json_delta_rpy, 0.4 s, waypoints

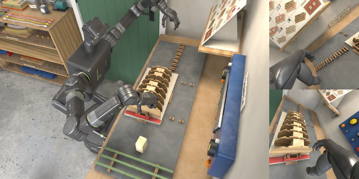R 516 -236 185, 1 0 -100, 55 83 1, 69, tips 15 5 124, 24 89 125, 6 89 126, -10 40 66, -21 39 60. L 452 400 242, -2 3 -100, -100 0 2, 62, tips 15 -8 124, 24 -85 126, 7 -85 126, -10 -40 66, -21 -39 59. Base. Camera 755 -819 1071, -30 58 -76, 92 37 -8

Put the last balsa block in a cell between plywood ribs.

{"right": {"position": {"x": 19.0, "y": -148.9, "z": -65.3}, "rotation": {"roll": -0.1, "pitch": 0.5, "yaw": 26.5}, "thumb": {"thumb_x": 0.1, "thumb_y": 0.0, "thumb_z": 0.0}, "index": {"index_x": 0.0, "index_y": 0.1, "index_z": 0.0}, "middle": {"middle_x": 0.0, "middle_y": 0.2, "middle_z": 0.0}, "ring": {"ring_x": 0.0, "ring_y": 0.1, "ring_z": -0.2}, "little": {"little_x": 0.2, "little_y": 0.0, "little_z": 0.1}}, "left": {"position": {"x": 0.2, "y": -0.7, "z": 0.5}, "grip": 0.65, "thumb": {"thumb_x": 0.2, "thumb_y": -0.1, "thumb_z": 0.0}, "index": {"index_x": 0.0, "index_y": -0.2, "index_z": 0.0}, "middle": {"middle_x": 0.0, "middle_y": -0.2, "middle_z": 0.0}, "ring": {"ring_x": -0.1, "ring_y": -0.1, "ring_z": -0.7}, "little": {"little_x": 0.2, "little_y": -0.1, "little_z": -0.1}}, "base": {"forward": -0.1, "left": 0.0, "turn_left": 0.0}}
